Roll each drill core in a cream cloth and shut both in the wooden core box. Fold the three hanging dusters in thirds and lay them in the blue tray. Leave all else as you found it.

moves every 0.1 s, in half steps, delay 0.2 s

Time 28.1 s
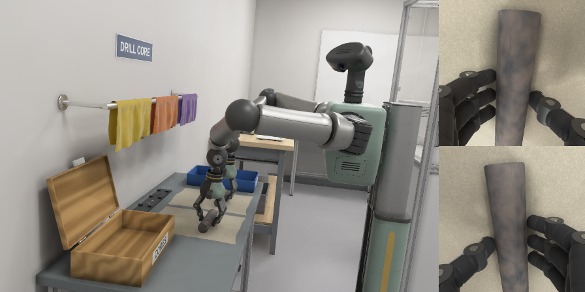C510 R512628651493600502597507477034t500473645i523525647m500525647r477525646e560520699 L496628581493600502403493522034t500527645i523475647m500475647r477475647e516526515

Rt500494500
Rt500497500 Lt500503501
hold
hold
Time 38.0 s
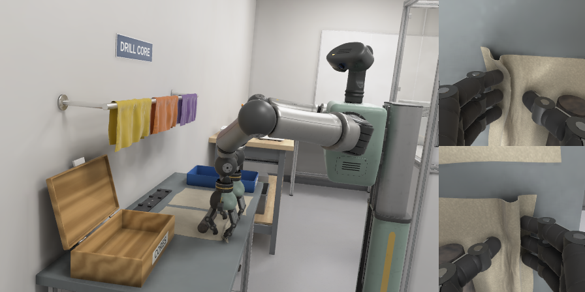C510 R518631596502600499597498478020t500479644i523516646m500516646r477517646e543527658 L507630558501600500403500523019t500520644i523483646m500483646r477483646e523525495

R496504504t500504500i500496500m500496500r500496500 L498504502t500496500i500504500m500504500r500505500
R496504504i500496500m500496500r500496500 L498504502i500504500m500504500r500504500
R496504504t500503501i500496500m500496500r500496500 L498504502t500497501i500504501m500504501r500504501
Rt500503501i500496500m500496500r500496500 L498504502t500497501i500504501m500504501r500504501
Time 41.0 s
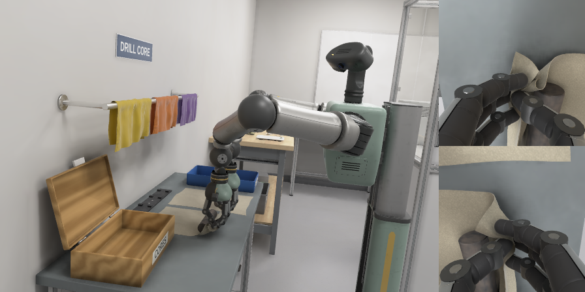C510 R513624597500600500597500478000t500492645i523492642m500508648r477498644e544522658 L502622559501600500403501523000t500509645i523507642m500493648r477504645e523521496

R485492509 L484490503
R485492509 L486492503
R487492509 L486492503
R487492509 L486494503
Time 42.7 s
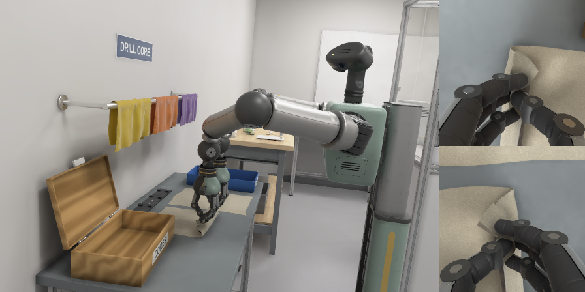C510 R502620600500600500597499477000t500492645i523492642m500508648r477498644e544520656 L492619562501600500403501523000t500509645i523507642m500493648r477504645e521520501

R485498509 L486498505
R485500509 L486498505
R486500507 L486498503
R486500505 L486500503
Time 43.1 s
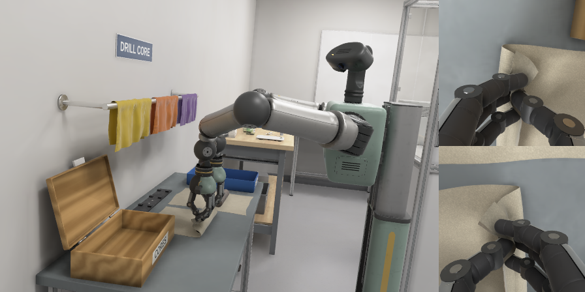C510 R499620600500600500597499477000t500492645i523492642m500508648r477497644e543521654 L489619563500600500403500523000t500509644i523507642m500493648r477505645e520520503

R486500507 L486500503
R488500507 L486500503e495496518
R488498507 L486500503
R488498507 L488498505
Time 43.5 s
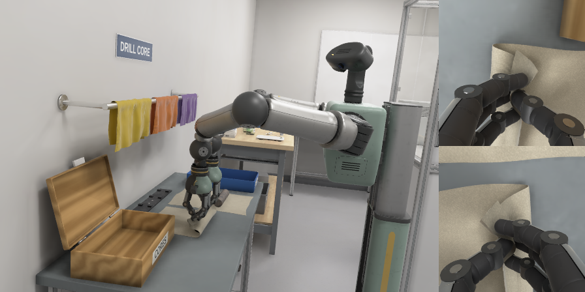C510 R495620601500600500597499477000t500492645i523492642m500508648r477497644e543521652 L485619564500600500403500523000t500508644i523507642m500493648r477505645e519520505

R490500507 L490498503
R490500505 L490500503
L494500502
hold
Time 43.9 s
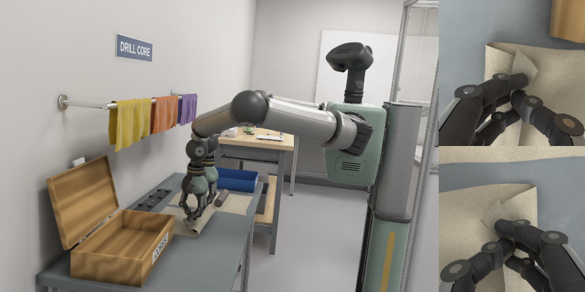C510 R492621602500600500597499477000t500492645i523492642m500508648r477497644e543522650 L482619565500600500403500523000t500508644i523507642m500493648r477505645e519519508

R504498504
R504498504500502502500 L502496500
hold
hold
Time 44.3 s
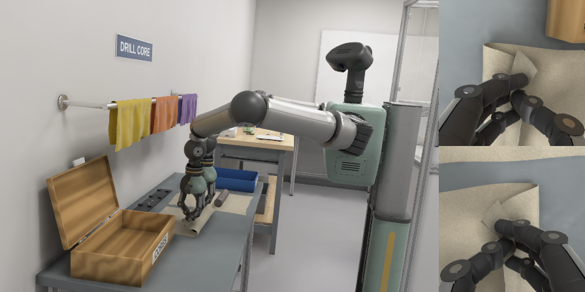C510 R491621602500600500597500477000t500492645i523492642m500508648r477497644e543522650 L481620565500600500403500523000t500508644i523507642m500493648r477505644e519520508

R500498504502500500500t500519489m500483493 L500500500r500505497
R496500504502498500500t500511493i500507502m500490495r500503500 L496500502500498500500t500489493i500493501m500508495r500498499
R496500506t500496498i500520504m500504498r500516502 L494500502t500504498i500480504m500495498r500483502
R496500506t500485500i500529505m500513499r500518502 L494500502t500515501i500478504m500486499r500477502
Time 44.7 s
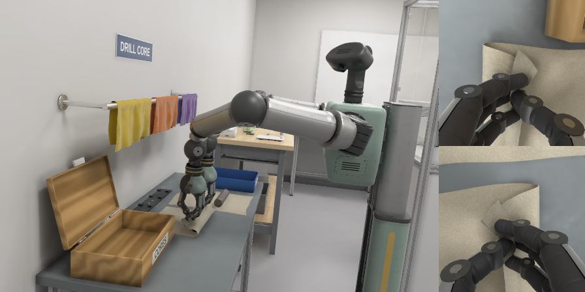C510 R490621602500600500597500477000t500492645i523492642m500508648r477497644e543522650 L481619565500600500403500523000t500508644i523507642m500493648r477505644e518520508

R494500506t500482501m500515499r500523502 L494500504t500518502i500476504m500485500r500479502
R494500502i500515501r500515501 L494500506t500515502r500483501
R494500502t500492501i500507500m500506500 L494500504t500507500r500491500
R494500502t500497500m500502500 L494498504t500503500m500498500
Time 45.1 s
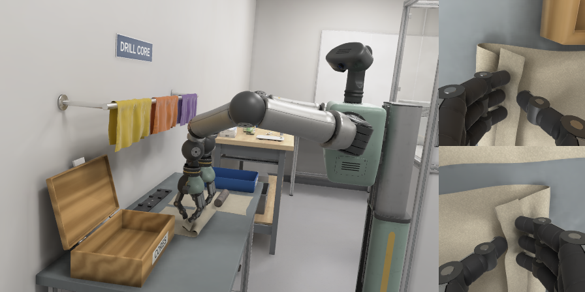C510 R489621603500600501597500477017t500483644i523516646m500518647r477514646e543523648 L479620565500600500403500522017t500518644i523486646m500482647r477486646e518520510

R496498504 L496496504
R496496506 L496496504
R496492504 L494494504
R496490504 L496490504
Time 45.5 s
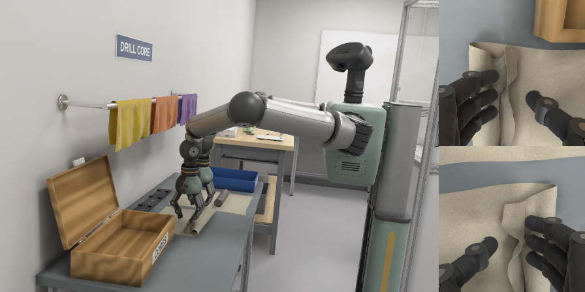C510 R487621603500600501597500477030t500475645i523523646m500523646r477523646e543523647 L477620566500600500403500522030t500525645i523477647m500477647r477477646e518520511

R498486504 L498484502
R498480502 L498480502
R500474500 L498476502
R502472502 L500472502
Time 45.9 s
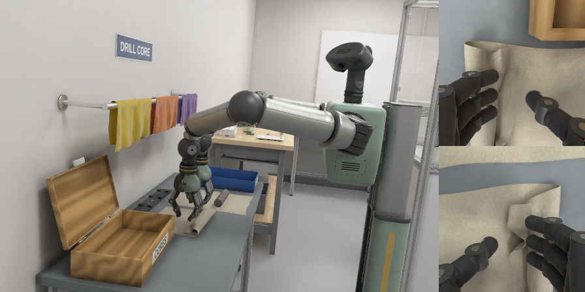C510 R485620604500600501597500477030t500475645i523523646m500523646r477523646e543523646 L475618566500600500403500522030t500525645i523477647m500477647r477477646e517520512

R504474502 L502472502
R504476502 L502476502
L502484502
R502494500
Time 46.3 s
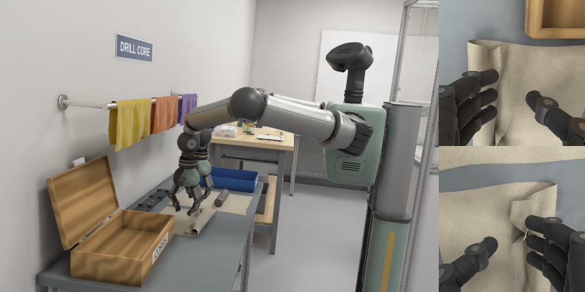C510 R485614604500600501597501477030t500475645i523523646m500523646r477523646e543520646 L475613566500600500403500522030t500525645i523477647m500477647r477477646e518517512

hold
hold
R504498502
hold
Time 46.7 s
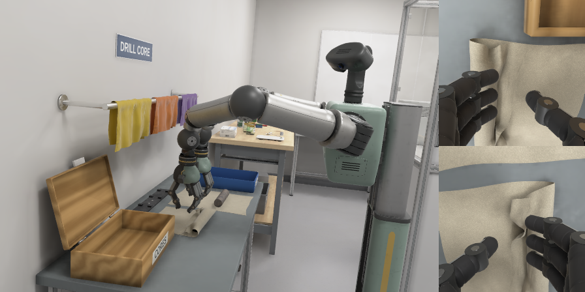C510 R485613604500600501597500477030t500475645i523523646m500523646r477523646e544519646 L475611567500600500403500522030t500525645i523477647m500477647r477477646e518516512

R506498502 L504498500
hold
hold
hold
R517494521t500496500i500504500m500504500r500504500 L510492505501500512500
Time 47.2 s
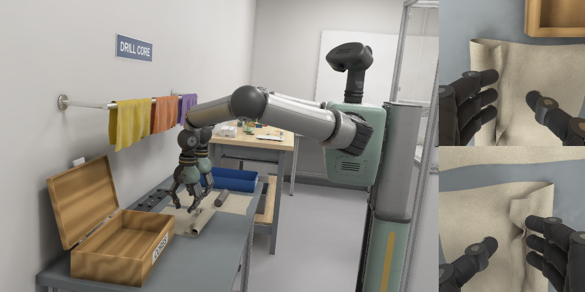C510 R485613604500600501597500477030t500475645i523523646m500523646r477523646e544519646 L475611566500600500403500522030t500525645i523477647m500477647r477477646e518516512

R530490540t500493500i500507500m500507500r500507500 L515484511505500522500
R537488550m500506500 L517480513506500526500
R537490548e510482559 L517480513506500528500
R535490548 L517480513506500528500
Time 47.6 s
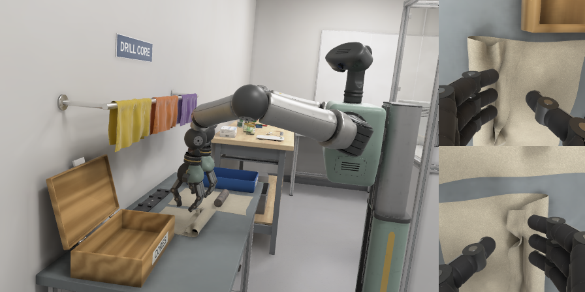C510 R489612609500600501597501477038t500471645i523527647m500528647r477527646e544517653 L476610568489599502403489522030t500525645i523477647m500477647r477477646e520515508

R535490548 L517482513506502528500
R537490552 L517484513508502529500
R539488554498500498500 L517486515508500529500e509494485
R541488555 L517488513506500530500
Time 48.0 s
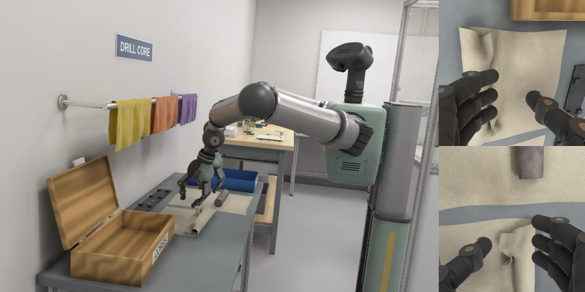C510 R496610620499600501597501477043t500468645i523530647m500530647r477530646e547513667 L479606570468595507408467522030t500525645i523477647m500477647r477477646e523514500

R541488557 L519492513506500532500
R541492557 L519498513508500533500
R543494555 L519500513508500533500
R545500551 L517500513508500531500
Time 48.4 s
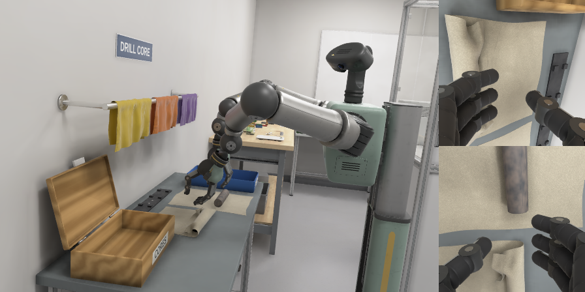C510 R504607632500600500597500477044t500468645i523530647m500530647r477530646e552511681 L482604573447584512418446520030t500525645i523477647m500477647r477477646e524514498

R547504551 L517500515508500531500
R547508549e531500548 L517500513506500532500
R547510549e533500546 L517500513506500532500
R547512547e533504544 L517500511506498530500
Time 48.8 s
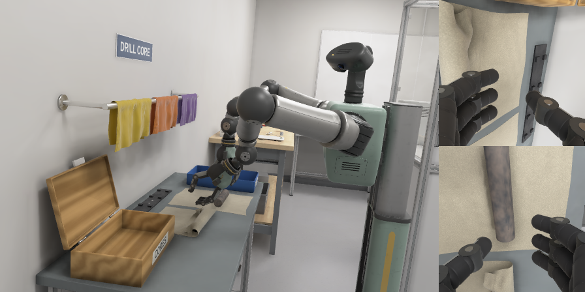C510 R514608643500600500597500477044t500468645i523530647m500530647r477530646e560510694 L485604576429568517433427516030t500525645i523477647m500477647r477477646e522517500

R543512545 L519502515508500529500e469506614
R532506532 L525510524507502518500e478472659
R523504521 L519508517503502512500e502434691
R517502515 L500494498501498512500e530422688
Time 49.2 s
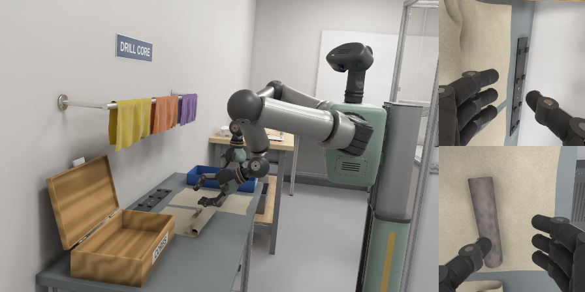C510 R523610653500600500597500477044t500468645i523530647m500530647r477530646e568511704 L488604579417551521450414511030t500525645i523477647m500477647r477477646e517519516

R515502513 L491486489499496510500e534450626
R515502511 L497490492500496506500e518482561
R513502509 Le508496529
R508500504
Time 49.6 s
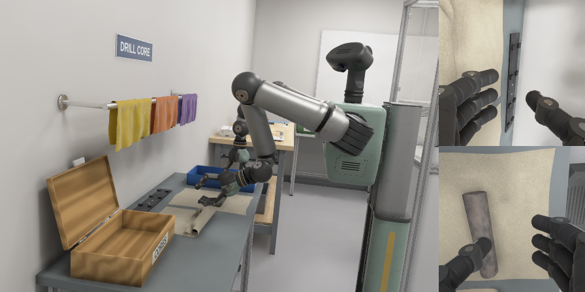C510 R526611657500600499597500477044t500468645i523530647m500530647r477530646e571511708 L488603581413544522457410511030t500525645i523477647m500477647r477477646e520506551

hold
hold
hold
L504498498
hold
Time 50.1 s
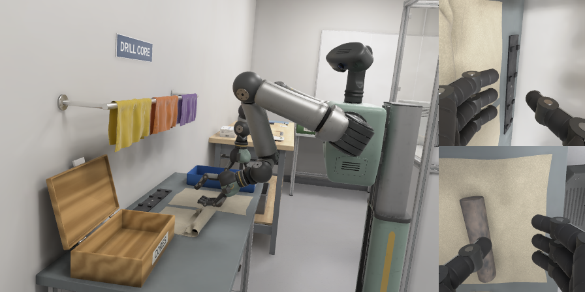C510 R528612658500600500597499477044t500468645i523530647m500530647r477530646e572511709 L488603580413544521457410510030t500525645i523477647m500477647r477477646e522506555

R500498496
R500498494
R500498496
hold
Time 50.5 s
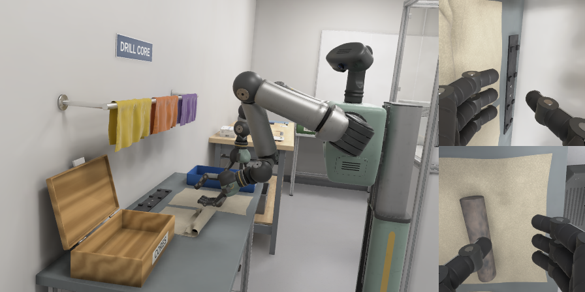C510 R527612657500600500597499477044t500468645i523530647m500530647r477530646e572511709 L488603580413544521457410510030t500525645i523477647m500477647r477477646e522506555

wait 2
Lt500492501i500502501m500502502r500502502
Lt500472501i500506505m500501506r500503506
Lt500453495i500510508m500505508r500510507
Lt500444485i500512506m500515505r500515506
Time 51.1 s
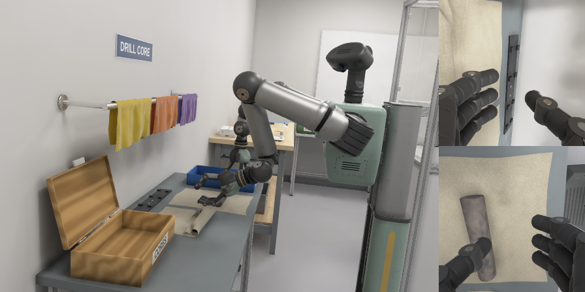C510 R527612657501600500597499477044t500468645i523530647m500530647r477530646e572511709 L488603580413544521457410510027t500522646i523477648m500477648r477477647e522506555

Lt500456483i500511503m500512503r500510503
Lm500510501r500507501
Lt500482487m500513499r500505500
Lt500486490m500515499
